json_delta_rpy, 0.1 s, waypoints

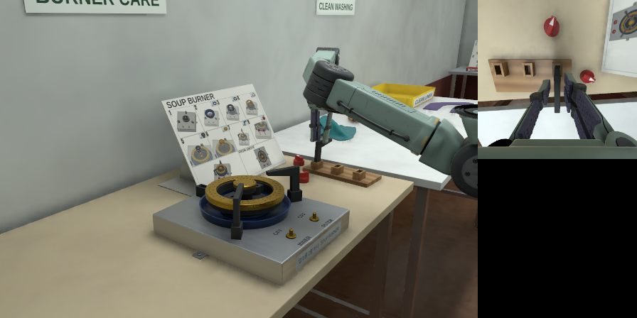R 736 -292 119, 1 6 -100, 100 -6 0, 25. Base. Camera 102 916 479, 60 -74 -31, -78 -63 -1

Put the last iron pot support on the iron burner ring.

{"arm": {"position": {"x": 0.7, "y": 0.8, "z": -24.6}, "rotation": {"roll": 0.1, "pitch": 0.2, "yaw": -0.2}}, "base": {"forward": -0.2, "left": -0.4, "turn_left": 0.0}}
